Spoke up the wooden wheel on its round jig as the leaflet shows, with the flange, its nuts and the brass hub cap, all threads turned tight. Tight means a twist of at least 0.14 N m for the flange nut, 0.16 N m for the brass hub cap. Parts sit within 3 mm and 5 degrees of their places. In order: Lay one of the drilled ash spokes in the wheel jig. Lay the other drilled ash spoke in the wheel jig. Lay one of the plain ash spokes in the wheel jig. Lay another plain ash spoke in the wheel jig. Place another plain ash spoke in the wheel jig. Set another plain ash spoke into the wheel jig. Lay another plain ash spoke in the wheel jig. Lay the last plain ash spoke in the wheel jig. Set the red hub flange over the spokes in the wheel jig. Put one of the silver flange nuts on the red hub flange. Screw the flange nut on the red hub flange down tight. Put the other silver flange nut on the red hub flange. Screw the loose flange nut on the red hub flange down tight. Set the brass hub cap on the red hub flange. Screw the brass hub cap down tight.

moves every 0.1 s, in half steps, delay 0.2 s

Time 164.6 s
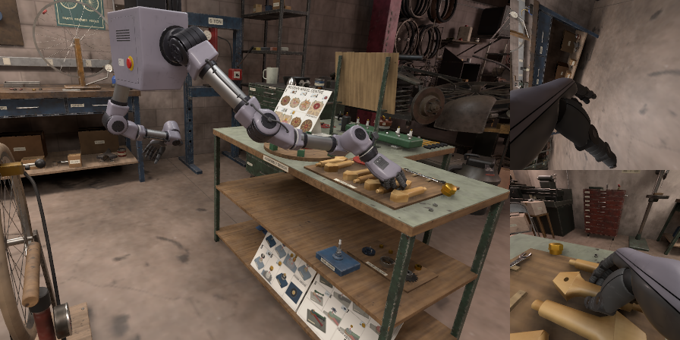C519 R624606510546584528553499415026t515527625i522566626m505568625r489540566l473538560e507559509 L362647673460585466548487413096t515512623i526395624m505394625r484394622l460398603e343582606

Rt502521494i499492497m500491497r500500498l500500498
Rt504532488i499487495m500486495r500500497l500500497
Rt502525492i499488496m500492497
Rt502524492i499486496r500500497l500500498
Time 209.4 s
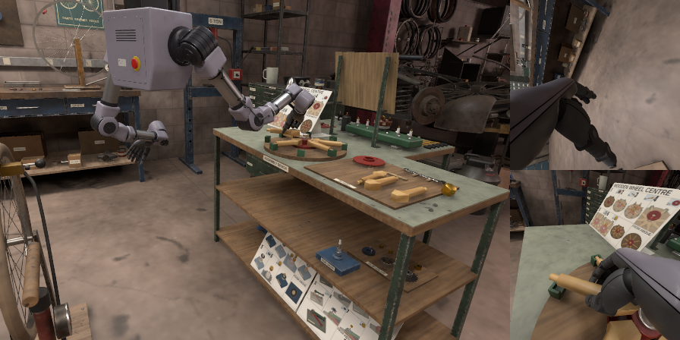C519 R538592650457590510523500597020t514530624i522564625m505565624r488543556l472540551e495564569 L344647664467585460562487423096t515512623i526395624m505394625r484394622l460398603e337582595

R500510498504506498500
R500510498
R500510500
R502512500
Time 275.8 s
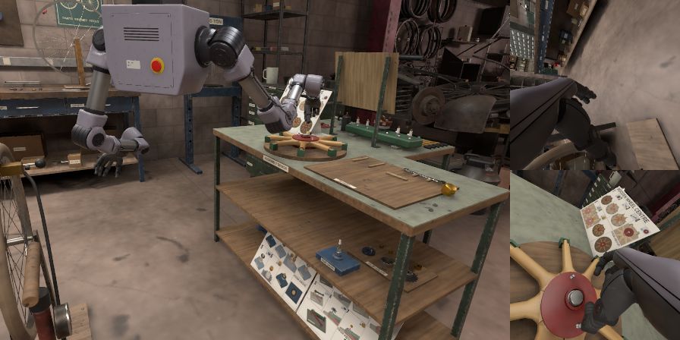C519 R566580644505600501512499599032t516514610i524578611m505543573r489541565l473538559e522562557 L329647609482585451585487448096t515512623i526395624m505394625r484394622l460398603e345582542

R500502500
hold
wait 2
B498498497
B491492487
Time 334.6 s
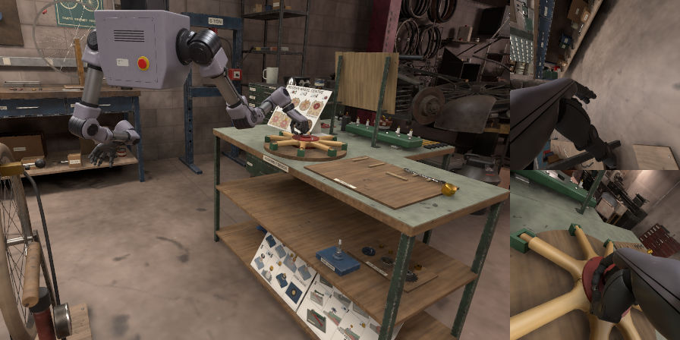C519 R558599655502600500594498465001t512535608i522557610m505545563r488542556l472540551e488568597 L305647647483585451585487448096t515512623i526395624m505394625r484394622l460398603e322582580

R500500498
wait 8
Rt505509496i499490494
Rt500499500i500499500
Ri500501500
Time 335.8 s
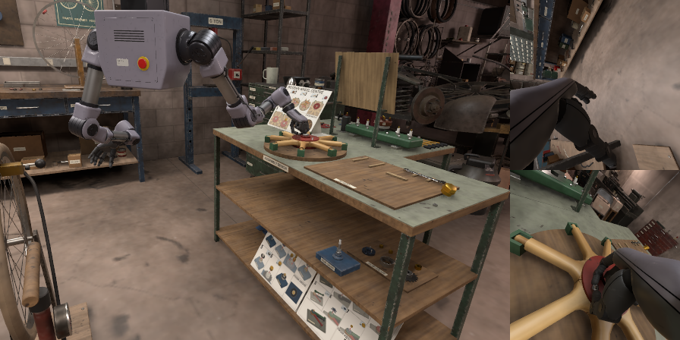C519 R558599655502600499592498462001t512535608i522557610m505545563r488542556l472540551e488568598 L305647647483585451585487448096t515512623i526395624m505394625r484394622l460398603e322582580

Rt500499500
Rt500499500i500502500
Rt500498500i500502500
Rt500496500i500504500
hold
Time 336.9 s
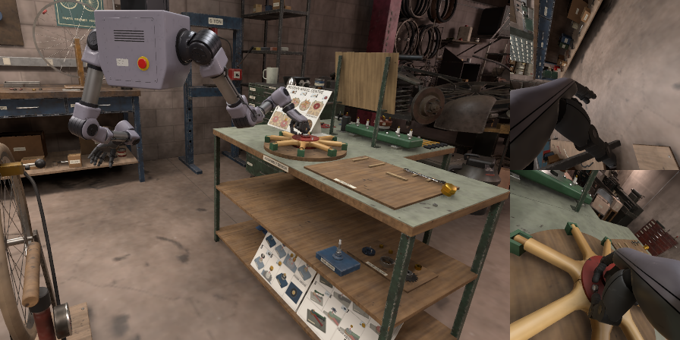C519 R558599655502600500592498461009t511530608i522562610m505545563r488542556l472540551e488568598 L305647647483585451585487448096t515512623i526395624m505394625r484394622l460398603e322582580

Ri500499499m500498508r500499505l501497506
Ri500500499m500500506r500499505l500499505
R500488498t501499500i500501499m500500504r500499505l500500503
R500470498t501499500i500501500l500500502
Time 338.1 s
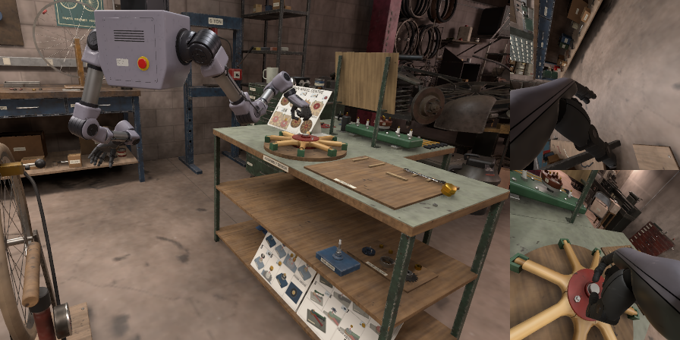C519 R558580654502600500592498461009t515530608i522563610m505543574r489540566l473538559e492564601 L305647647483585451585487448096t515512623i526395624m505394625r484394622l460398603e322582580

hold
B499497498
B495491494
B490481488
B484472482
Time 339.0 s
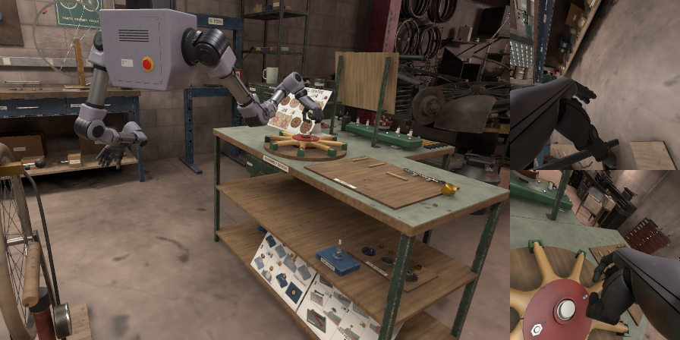C519 R572580634502600500590498456009t515530608i522563610m505543574r489540566l473538559e501564587 L319647641480585452582487444096t515512623i526395624m505394625r484394622l460398603e331582574

B462445463
B461441461
B463441462
B465440462
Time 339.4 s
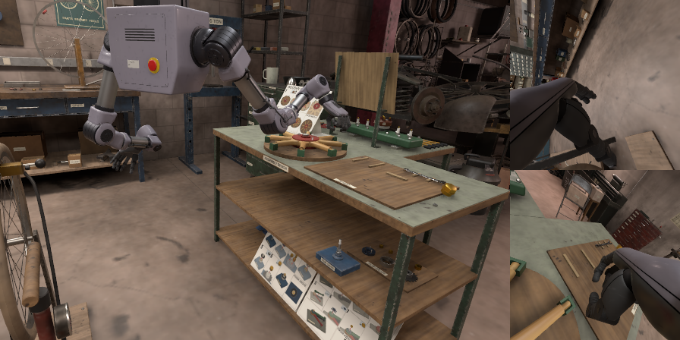C519 R594580593502600499585498447009t515530608i522563610m505543574r489540566l473538559e518564555 L343647627475585454575487435096t515512623i526395624m505394625r484394622l460398603e347582559

B467443464
B469447466
B473454470
B478460474
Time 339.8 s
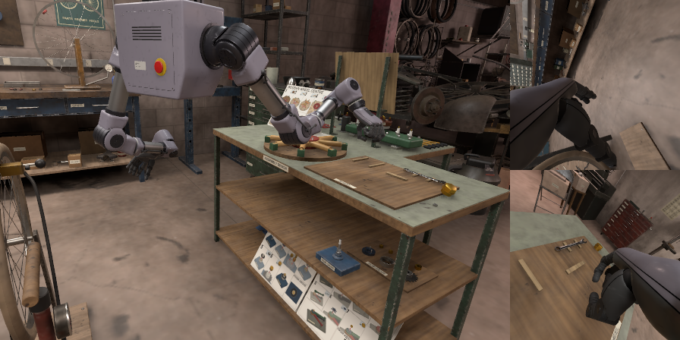C519 R614580549502600499579498438009t515530608i522563610m505543574r489540566l473538559e534564520 L369647610470585457568487428096t515512623i526395624m505394625r484394622l460398603e365582542

B483468480
B488478486
B492487491
hold
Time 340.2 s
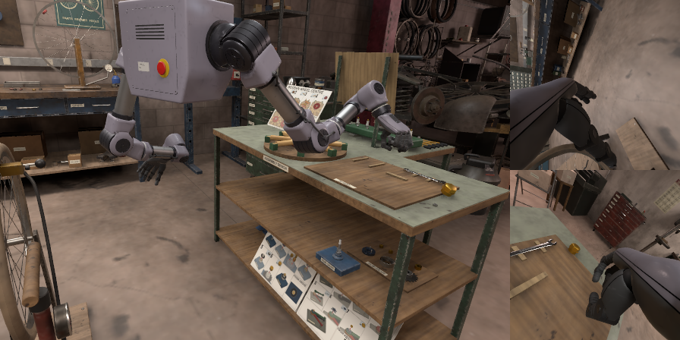C519 R624580520502600499574498433009t515530608i522563610m505543574r489540566l473538559e544564494 L384647598467585459563487423096t515512623i526395624m505394625r484394622l460398603e376582530

hold
hold
hold
hold
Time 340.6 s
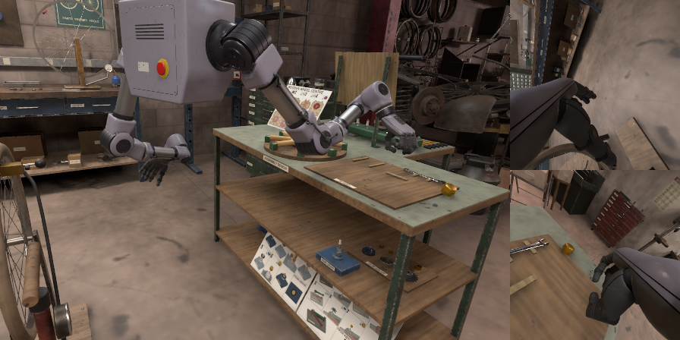C519 R625580517501600499573498432009t515530608i522563610m505543574r489540566l473538559e545564489 L385647597467585460562488422096t515512623i526395624m505394625r484394622l460398603e378582527

hold
hold
R509502491500494500500t500499500i500501500
R518502478500486500500
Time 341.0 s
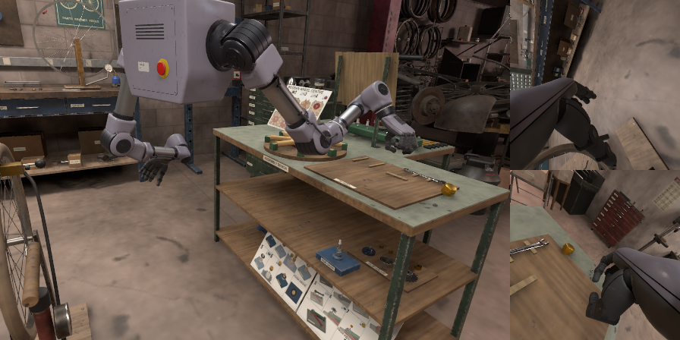C519 R625580516501600499573498432009t515530608i522563610m505543574r489540566l473538559e545564489 L385647597467585460562487422096t515512623i526395624m505394625r484394622l460398603e378582527

R530504462500476500500
R537504455500470500500
R539506453500466500500
R539506453500464500500
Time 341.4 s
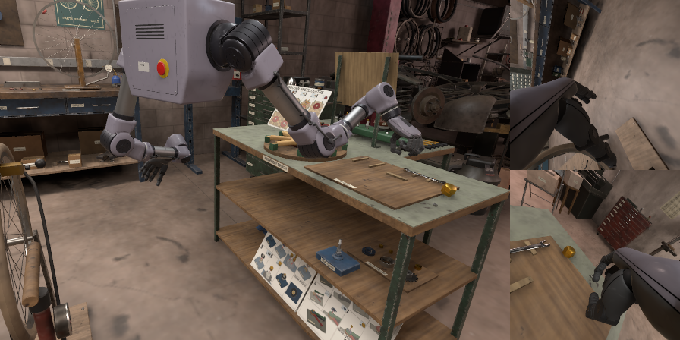C519 R629581511501600499581498442010t515529608i522564610m505543574r489540566l473538559e547564484 L385647597467585460562487422096t515512623i526395624m505394625r484394622l460398603e378582527

R537506453502464500500
R535504456502464500500
R535508456500462500500
R534512460500462498500
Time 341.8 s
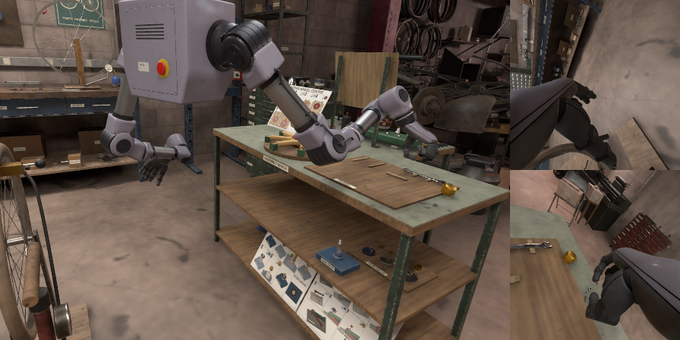C519 R637582502501600499593499464010t515529608i522564610m505543574r489540566l473538559e551564468 L385647597467585460562487422096t515512623i526395624m505394625r484394622l460398603e378582527

R532522462502462500500
R530528464502464500500
R526534467502464500500
R523542469500464500500
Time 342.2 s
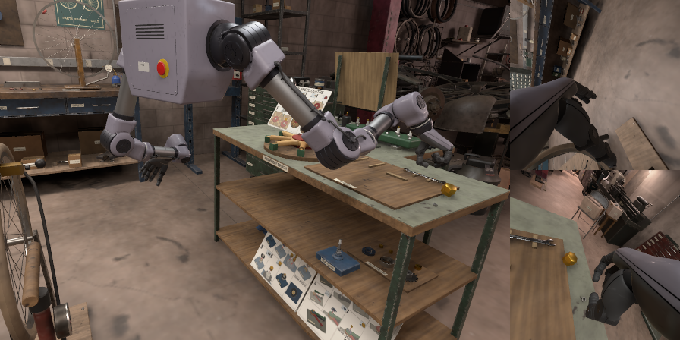C519 R644585494501600500600499490010t515529608i522564610m505543574r489540566l473538559e554560451 L385647597467585460562487422096t515512623i526395624m505394625r484394622l460398603e378582527

R519548476500464498500
R516556480502464498500
R511558487502466500500
R507558489502468500500
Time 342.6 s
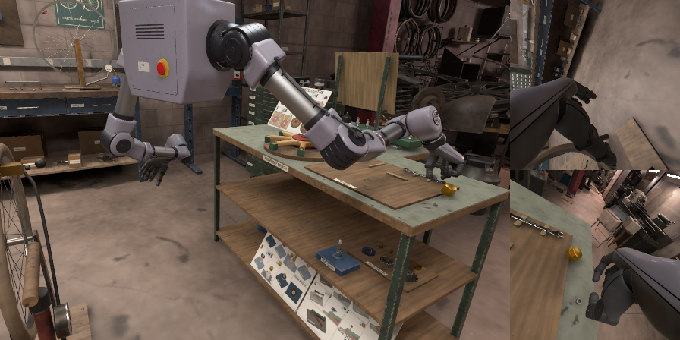C519 R649594488502600500599498516010t515529608i522564610m505543574r489540566l473538559e555556441 L385647597467585460562487422096t515512623i526395624m505394625r484394622l460398603e378582527

R504546496502476500500
R502534498500484500500
R500518500500492500500
R500508500500496500500
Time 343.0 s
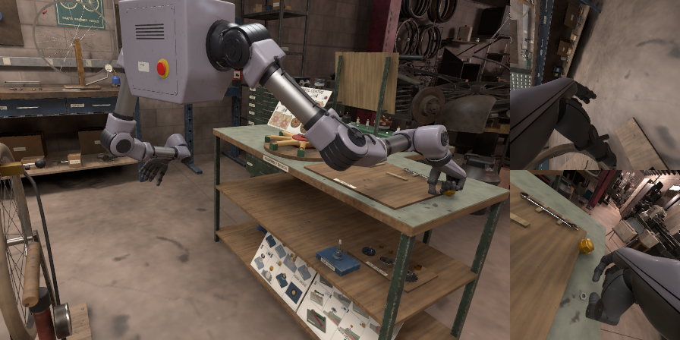C519 R650604486501600501593498536010t515529608i522564610m505543574r489540566l473538559e554556439 L385647597467585460562487422096t515512623i526395624m505394625r484394622l460398603e378582527

hold
R500502500
hold
hold
hold
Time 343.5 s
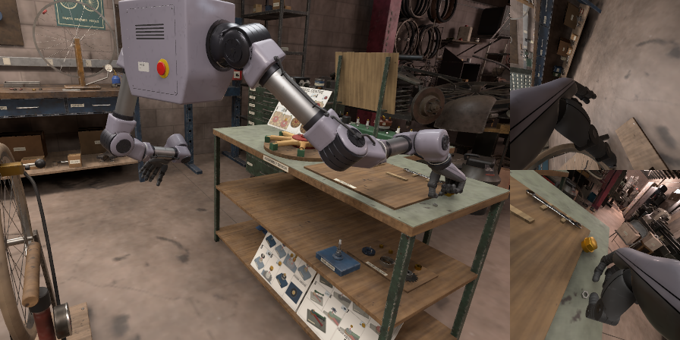C519 R650606486501600501592499539010t515529608i522564610m505543574r489540566l473538559e554556439 L385647597467585460562487422096t515512623i526395624m505394625r484394622l460398603e378582527

R500510500
R498520498
R496528498
R498528498
R500528500
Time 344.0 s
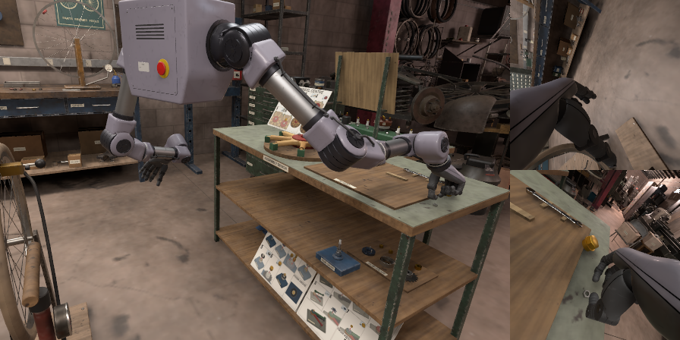C519 R650608486501600501592499538010t515529608i522564610m505543574r489540566l473538559e553557440 L385647597467585460562487422096t515512623i526395624m505394625r484394622l460398603e378582527

R500524500
hold
R500504500
hold
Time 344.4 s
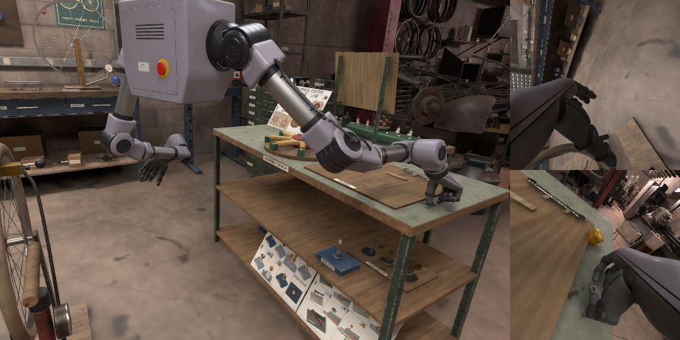C519 R649614486501600501592499538010t515529608i522564610m505543574r489540566l473538559e552559442 L385647597467585460562487422096t515512623i526395624m505394625r484394622l460398603e378582527

Rt501500501
Rt501502500i500498500
Rt500505500i499495500
Rt500505500
R500502500i500495500
Ri499495500
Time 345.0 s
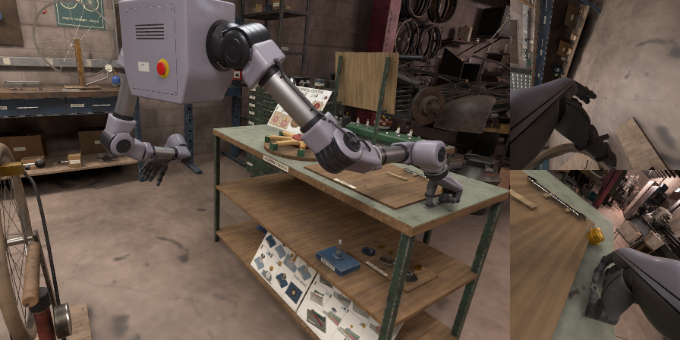C519 R649614486501600501592499539008t516530608i522562610m505543574r489540566l473538559e552559443 L385647597467585460562487422096t515512623i526395624m505394625r484394622l460398603e378582527

Rt500497500i500499500
Rt500500499i500499499r500500499l500500499
R498504498t501503498i500497497m500500497r500500497l500500497
Ri500497498
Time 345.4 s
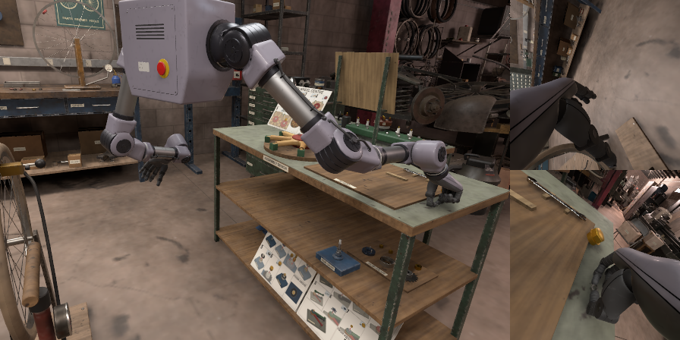C519 R650614486501600501592498539004t515532608i522557610m505543574r489540566l473538559e552559443 L385647597467585460562487422096t515512623i526395624m505394625r484394622l460398603e378582527

Rt501505499i500496499m500500497r500500497
Rm500500497r500500497l500500498
R500502500m500500497l500500498
Rm500500497r500500497l500500498
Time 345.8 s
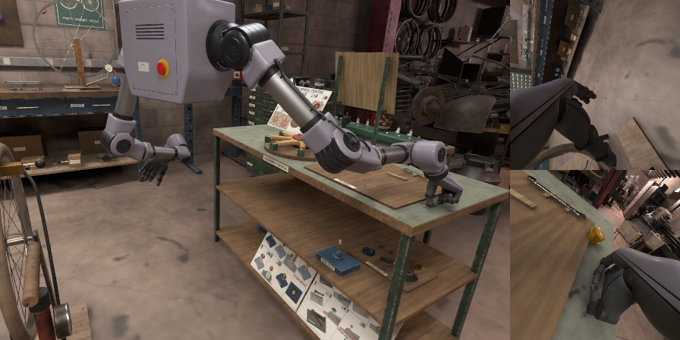C519 R649614486501600501592498538002t516533607i522557609m505543571r489540563l473538557e552559443 L385647597467585460562487422096t515512623i526395624m505394625r484394622l460398603e378582527

Rt500504499m500500497r500500497l500500498
hold
Rm500500497r500501497l500501498
hold
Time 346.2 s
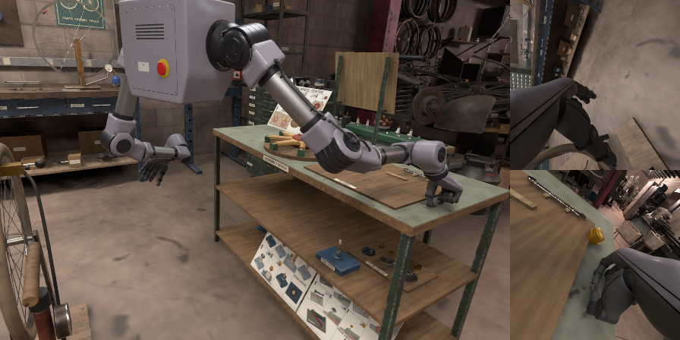C519 R649614486501600501592498539002t516533607i522557609m505543567r489540559l473538554e552559443 L385647597467585460562487422096t515512623i526395624m505394625r484394622l460398603e378582527

hold
R500496500m500501498r500501499l500501498
R500488500
R500480500t501505499i500495498r500501499l500501499
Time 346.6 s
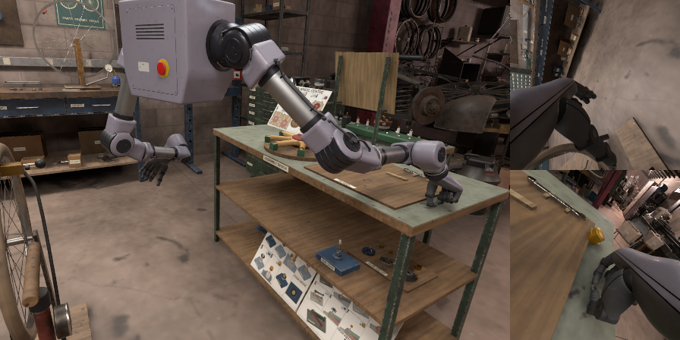C519 R649614486501600501592498539002t515533607i522557609m505543565r488541557l473539552e552559443 L385647597467585460562487422096t515512623i526395624m505394625r484394622l460398603e378582527

R500476500
R500464500
R500446502
R500422500
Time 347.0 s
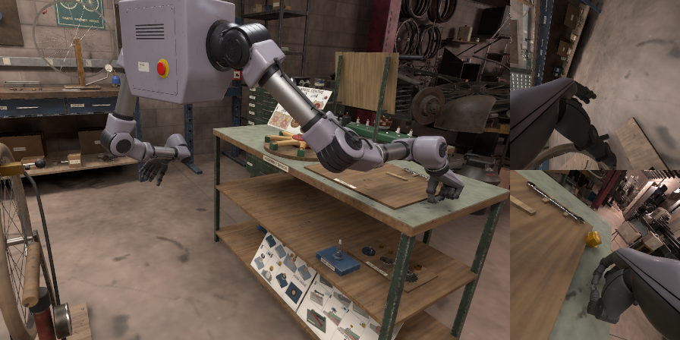C519 R649610486501600501592498538002t515534608i522557610m505544563r488543556l472540551e553558441 L385647597467585460562487422096t515512623i526395624m505394625r484394622l460398603e378582527

R500406500
R500402500500500500500
R500410500
R500430500
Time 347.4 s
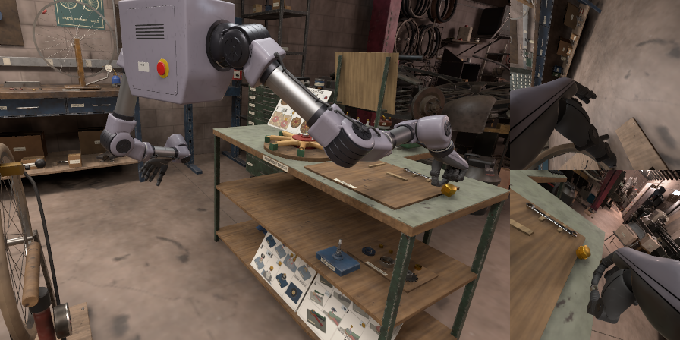C519 R649594486502600501592498538002t515534608i522557610m505544563r488543556l472540551e555552434 L385647597467585460562487422096t515512623i526395624m505394625r484394622l460398603e378582527

R500452500
R500476500
hold
hold
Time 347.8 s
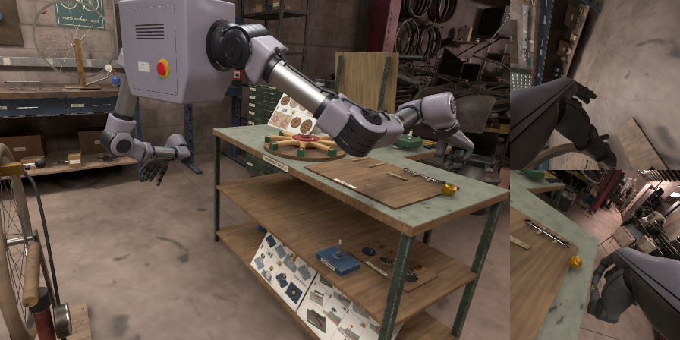C519 R649581486502600500592498538002t515534608i522557610m505544563r488543556l472540551e559543429 L385647597467585460562487422096t515512623i526395624m505394625r484394622l460398603e378582527

hold
B502503504
B507513515
B514526531
B520539548
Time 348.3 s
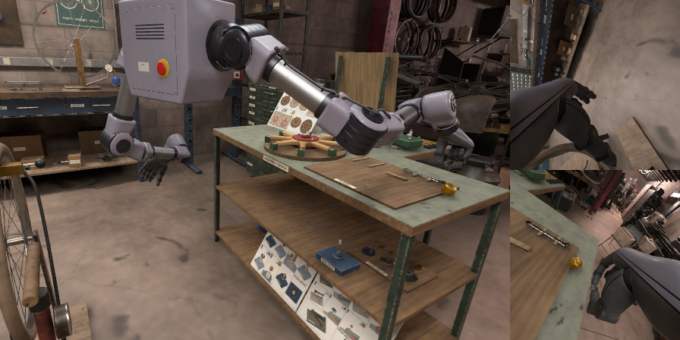C519 R649580488502600500592498539002t515534608i522557610m505544563r488543556l472540551e559543430 L384647596467585459562487423096t515512623i526395624m505394625r484394622l460398603e378582527

B524549559
B527555566
B528556567
B526553563
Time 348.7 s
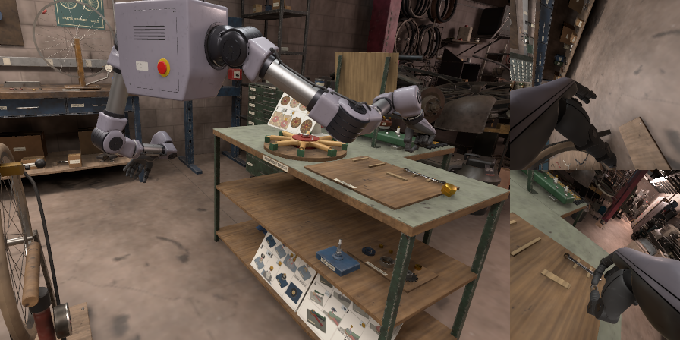C519 R639580533502600501586498551002t515534608i522557610m505544563r488543556l472540551e559543458 L362647604473585455572487432096t515512623i526395624m505394625r484394622l460398603e367582534

B522545554
B516533540
B510520525
hold
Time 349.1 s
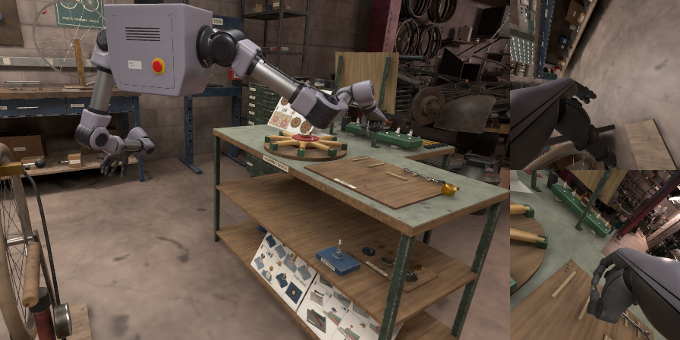C519 R618581588501600501576498565002t515534608i522557610m505544563r488543556l472540551e552543501 L332646610481585451583487446096t515512623i526395624m505394625r484394622l460398603e349582541

hold
hold
hold
hold
